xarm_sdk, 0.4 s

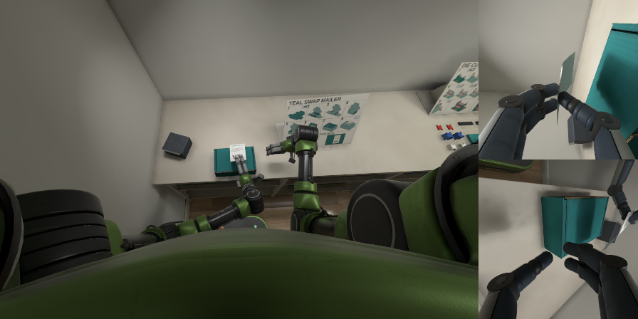R 471 -185 141, 9 68 -72, -11 73 68, 13, tips 0 -16 146, 12 15 147, -12 15 147. L 426 -22 171, 97 22 -5, -5 -1 -100, 0, tips 0 7 146, 12 -7 147, -12 -6 147. Base. Camera 90 -4 978, 39 -2 -92, -6 -100 0
right.set_servo_cartesian([470.7, -185.4, 140.7, 137.0, 8.3, -179.1])
right.set_gripper_position(90)
right.move_thumb(0.0, -15.6, 145.7)
right.move_index(11.5, 14.9, 146.6)
right.move_middle(-11.5, 14.8, 146.7)
left.set_servo_cartesian([425.9, -21.9, 171.4, -92.9, 0.0, -77.1])
left.set_gripper_position(0)
left.move_thumb(0.0, 7.4, 145.6)
left.move_index(11.5, -6.9, 146.5)
left.move_middle(-11.5, -5.7, 147.1)
base.move(0.0, 0.0, 0.0)

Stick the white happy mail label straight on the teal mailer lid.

right.set_servo_cartesian([475.1, -174.1, 141.0, 136.9, 7.2, -179.1])
right.set_gripper_position(27)
right.move_thumb(0.0, -10.6, 145.7)
right.move_index(11.5, 9.9, 146.6)
right.move_middle(-11.5, 9.8, 146.7)
left.set_servo_cartesian([427.5, -20.6, 129.1, -95.9, 0.5, -76.8])
left.set_gripper_position(3)
left.move_thumb(0.0, 1.4, 143.6)
left.move_index(11.5, -3.1, 145.4)
left.move_middle(-11.5, -0.9, 145.2)
base.move(0.2, 0.0, 0.0)
